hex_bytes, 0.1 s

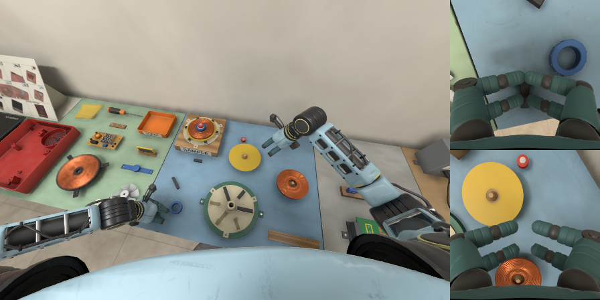R 192 556 381, -22 94 26, 76 0 65, 15, tips 19 -15 109, 19 16 109, -19 16 109, -19 -16 109. L -260 663 156, 14 95 28, 90 0 -44, 0, tips 19 7 109, 19 -7 109, -19 -10 109, -19 10 109. Base. Head -4 57. Camera 672, 0 84 54, 100 0 0

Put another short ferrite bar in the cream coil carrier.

800800800800800800DDD80080080080080080080080080080080080086F87C7C87D38128DFFFF8007ED7F680081B7F880080E7F38007F27F3800800800800800
